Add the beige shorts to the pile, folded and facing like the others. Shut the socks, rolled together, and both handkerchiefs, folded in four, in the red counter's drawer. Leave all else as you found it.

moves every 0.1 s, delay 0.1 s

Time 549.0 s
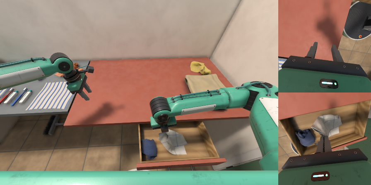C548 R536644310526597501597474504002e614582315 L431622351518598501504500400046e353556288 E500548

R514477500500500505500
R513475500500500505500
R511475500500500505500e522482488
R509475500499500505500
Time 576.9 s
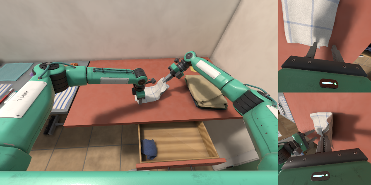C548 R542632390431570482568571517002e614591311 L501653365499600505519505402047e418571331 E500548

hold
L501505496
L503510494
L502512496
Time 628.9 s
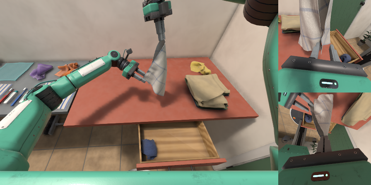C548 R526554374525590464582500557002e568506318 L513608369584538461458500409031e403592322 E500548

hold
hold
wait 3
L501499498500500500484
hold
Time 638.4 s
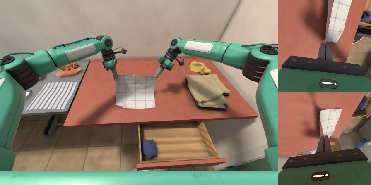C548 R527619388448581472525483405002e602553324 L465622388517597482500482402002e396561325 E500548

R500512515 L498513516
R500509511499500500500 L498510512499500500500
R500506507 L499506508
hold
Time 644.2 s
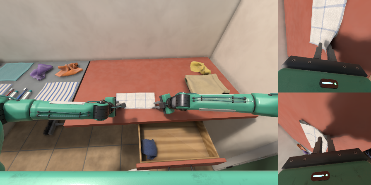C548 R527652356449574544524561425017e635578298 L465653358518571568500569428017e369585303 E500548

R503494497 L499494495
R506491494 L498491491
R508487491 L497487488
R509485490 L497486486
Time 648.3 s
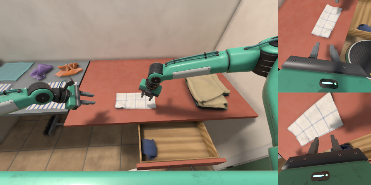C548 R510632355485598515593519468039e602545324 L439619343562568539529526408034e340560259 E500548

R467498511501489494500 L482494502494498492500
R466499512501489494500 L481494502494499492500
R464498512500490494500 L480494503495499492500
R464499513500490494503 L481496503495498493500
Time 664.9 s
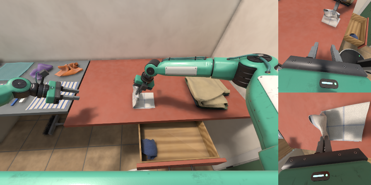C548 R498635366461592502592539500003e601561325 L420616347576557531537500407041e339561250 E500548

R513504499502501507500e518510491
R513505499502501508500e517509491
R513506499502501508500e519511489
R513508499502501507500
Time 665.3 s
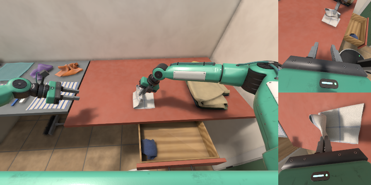C548 R503637366452588505588548501003e610565321 L420616347576557531537500407041e339561250 E500548

R513507500502501507500
R512510499502501507500
R512511499502501508500
R512512499502502508500
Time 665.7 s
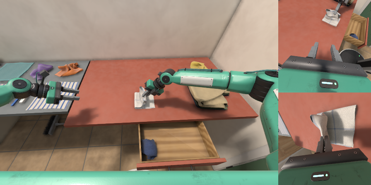C548 R508642366442581508581558501003e618571315 L420616347576557531537500407041e339561250 E500548

R511512499502502507500
R510512499502501506500
R508511500501501505500
R506508500501501504500
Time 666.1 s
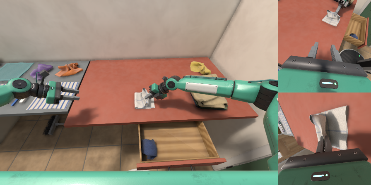C548 R513647366434574512575566501003e623578310 L420616347576557531537500407041e339561250 E500548

R503506499501501503500
R502503498
hold
hold
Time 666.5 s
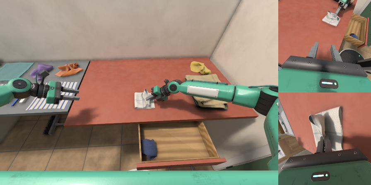C548 R514650366431571513572569500003e625582308 L420616347576557531538500407041e339561250 E500548

hold
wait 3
R503500499499499502500
R506502499499499504500
R508503499498499504500
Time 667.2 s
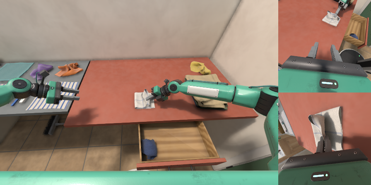C548 R514650366431571513572569501003e625582307 L420616347576557531537500407041e339561250 E500548

R507503499498498503500
R504501499499499502500
hold
hold
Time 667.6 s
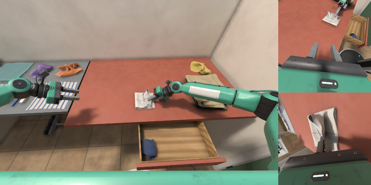C548 R517652366427568510568573500003e626586305 L420616347576557531537500407041e339561250 E500548

R501499499
R501499499500500500510
R501498499500500500509
R501497499500500500514
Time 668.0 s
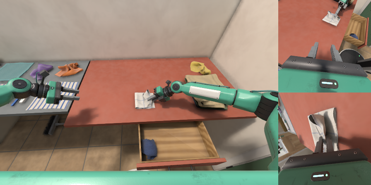C548 R517652366427568510568573500013e626586305 L420616347576557531537500407041e339561250 E500548

R501496499
R500495499
R503492499
R508489498e505493498
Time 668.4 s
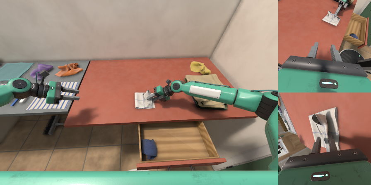C548 R517650366427568510568573500024e627585305 L420616347576557531537500407041e339561250 E500548

R513486498e509491495
R516485497500500500504e511491493
R519481497
R520477497500499500505
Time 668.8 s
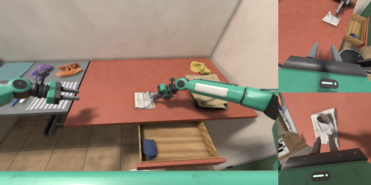C548 R523644365428568510568573500028e631582302 L420616347576557531537500407041e339561250 E500548

R520475497
R516473497500500501500
R510480498
R505492498
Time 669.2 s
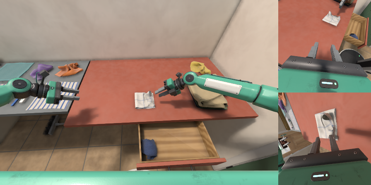C548 R530634365427568510568573501030e637577297 L420616347576557531537500407041e338561250 E500548

R501498499
hold
hold
R499499499500500499500
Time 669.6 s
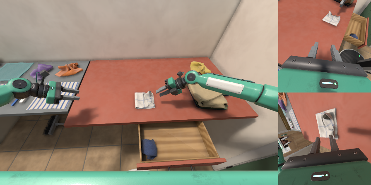C548 R531633364427568510568573500030e638576296 L420616348576557531537500407041e339561250 E500548

R497499500500500497503
R494500500499499495500
R491500501499499493500
R488500501499499491500e483486520
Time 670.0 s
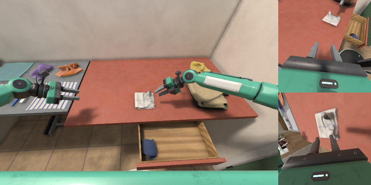C548 R529633365431572508572570500033e636575299 L420616348576557531538500407041e338561250 E500548

R486499501499498489503
R486499501498498487500
R485500501498499487500
R485500501498499488500
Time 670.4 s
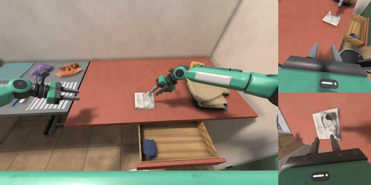C548 R523634366444583505583556500036e628569307 L420616347576557531538500407041e339561250 E500548

R485500501498498488505
R485500501499498488500
R484500501499498488500
R484501500498499488500e466486520
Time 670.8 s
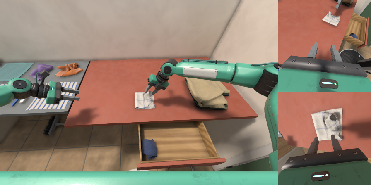C548 R516634367459591502591541501041e617563317 L420616347576557531538500407041e339561250 E500548

R483500501499499488503
R482503501500499488500
R481506501500500488500
R480510501500500487500
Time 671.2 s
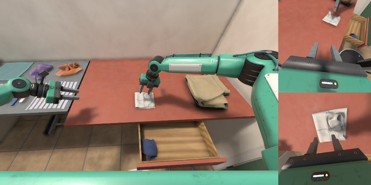C548 R508635367477597499597523502044e603557324 L420615347576557531538500407041e339561249 E500548

R480513500501500487503
R481516500501500488500
R484518500501500488500
R490518499500500490500
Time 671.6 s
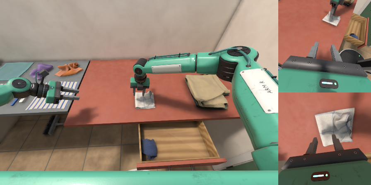C548 R499641368496600500600504502047e585556330 L420616347576557531538500407041e339561249 E500548

R495516499500500493500e472505504
R498514499501500496500
R499512499
R500508499
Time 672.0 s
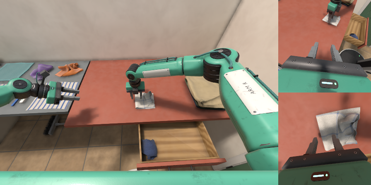C548 R497649368505600500600495502047e574559332 L421617347576557531537500407041e339561250 E500548

hold
R501499499
hold
R501499499
R501503499500500499500
R501508499500500497500
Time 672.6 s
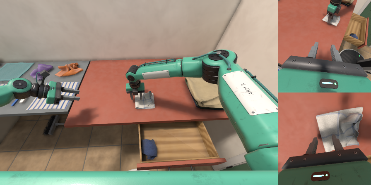C548 R497651368505600500600495502047e573561332 L421616347576557531537500407041e339561250 E500548

R501510499
R500508499
R501506499
R502505499500500500493
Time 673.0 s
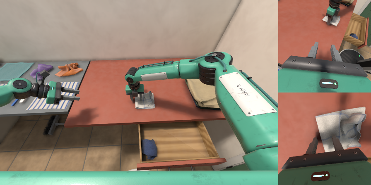C548 R497655368508600500600492502047e571563332 L421616347576557531538500407041e339561250 E500548

R503502499
R504500499500500500491
R505500499
R506499499500500500490
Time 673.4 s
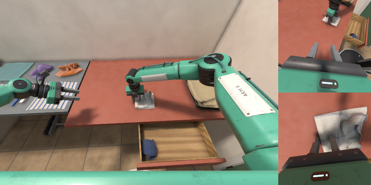C548 R497656368508600500600492502031e571564332 L421616347576557531537500407041e339561250 E500548

R507499499
R506499499500500500492
R506499499
R506499500500500500493
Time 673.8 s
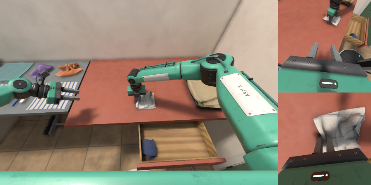C548 R499656368508600500600492502013e573564332 L421616347576557531537500407041e339561250 E500548

R506499500500500500493
R506499499500500500495
R505499499500500500495
R503499499500500500495
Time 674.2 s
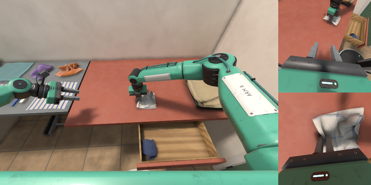C548 R502656368508600500600492502009e575563332 L421616347576557531537500407041e339561250 E500548

hold
hold
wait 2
R501497499
R501495499
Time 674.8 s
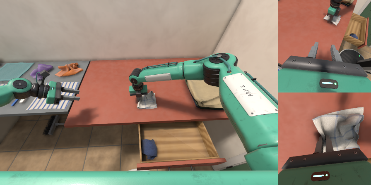C548 R502656368508600500600492502009e575563332 L421616347576557531537500407041e339561250 E500548

R501492499501500499500
R501490499501500498500
R502488499500500497500e494492501
R503487499500500496500e493490501
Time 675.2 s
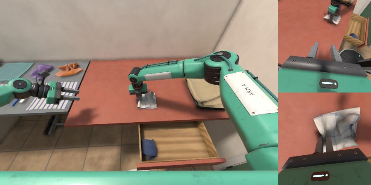C548 R502653368510599500599490502009e575562332 L421616347576557531537500407041e339561250 E500548

R503486499500500496500e492490501
R503486499500500495500
R504488500500500495500
R504491499500500496500
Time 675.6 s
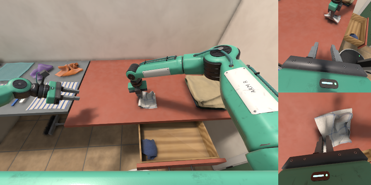C548 R503647368517599500598483502009e573557332 L421616347576557531537500407041e339561250 E500548

R503493499500500498500
R503495499500500498500
R502497499
R501498499
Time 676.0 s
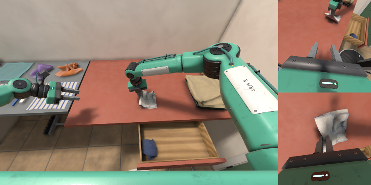C548 R504645368521598500598479502009e571555332 L421616347576557531538500407041e339561250 E500548

hold
hold
R502496499
R504493499
R507490499
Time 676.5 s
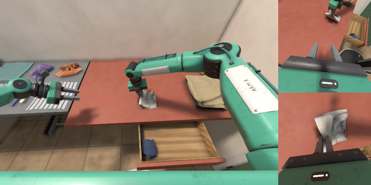C548 R505644368521598500598479502009e572554332 L421616347576557531537500407041e339561250 E500548

R508488499500500499500
R511484499500500498500
R513482499500500498500
R514481499
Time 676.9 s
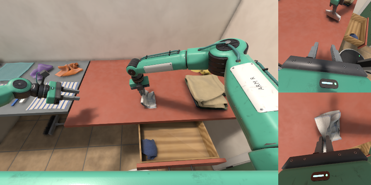C548 R508640368523597500597477502009e574551332 L421616347576557531537500407041e339561250 E500548

R514482498500500499500e510487497
R516481499e510486497
R515482498
R516483498
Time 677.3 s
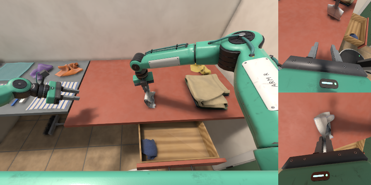C548 R514631368524597500597476502009e580545330 L421616347576557531537500407041e339561250 E500548

R517485497
R518486497
R518488495
R519490492
